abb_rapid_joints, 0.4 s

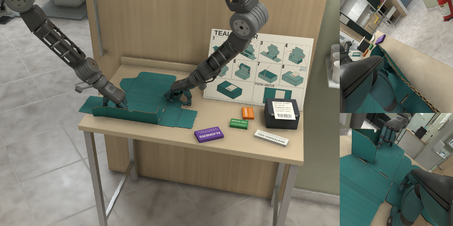R joints 6 30 -73 65 101 -27 -110, 170 -98 798, -1 9 -100, -16 98 9, 25, tips 17 19 106, 16 75 107, 6 43 74, -10 40 66. L joints -31 30 -51 80 77 -5 -116, 3 102 814, 22 -1 -98, 2 100 0, 70, tips 15 11 122, 15 -103 124, 6 -44 74, -10 -40 66. Torso joints 688. Base. Camera -1165 -656 1807, 74 33 -59, 40 -92 -1
T_ROB_R: MoveAbsJ [6.3,29.8,-73.3,65.3,100.9,-27.0,-110.1], vmax, fine, tool0;
T_ROB_R: g_MoveTo 25.2;
T_ROB_R: Set_thumb [16.7,19.0,106.1];
T_ROB_R: Set_index [16.4,75.0,107.3];
T_ROB_R: Set_middle [6.1,43.5,74.4];
T_ROB_R: Set_ring [-10.1,40.5,66.3];
T_ROB_L: MoveAbsJ [-31.0,30.1,-51.4,79.6,76.8,-5.4,-116.1], vmax, fine, tool0;
T_ROB_L: g_MoveTo 69.9;
T_ROB_L: Set_thumb [15.1,11.5,122.2];
T_ROB_L: Set_index [15.3,-103.3,124.3];
T_ROB_L: Set_middle [6.2,-43.5,74.4];
T_ROB_L: Set_ring [-10.0,-40.4,66.0];
Set_torso [688.0];
Set_base [0.0,0.0,0.0];

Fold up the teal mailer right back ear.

T_ROB_R: MoveAbsJ [7.0,27.8,-74.6,63.7,102.8,-26.7,-111.5], vmax, fine, tool0;
T_ROB_R: g_MoveTo 25.6;
T_ROB_R: Set_thumb [16.5,18.9,106.2];
T_ROB_R: Set_index [16.2,74.7,107.4];
T_ROB_R: Set_middle [6.1,43.5,74.7];
T_ROB_R: Set_ring [-10.1,40.0,66.1];
T_ROB_L: MoveAbsJ [-31.8,28.1,-48.9,77.2,73.0,-6.2,-115.1], vmax, fine, tool0;
T_ROB_L: g_MoveTo 54.7;
T_ROB_L: Set_thumb [19.0,8.5,122.3];
T_ROB_L: Set_index [20.3,-91.3,127.2];
T_ROB_L: Set_ring [-10.1,-39.8,66.3];
Set_torso [686.3];
Set_base [0.0,-0.1,0.0];
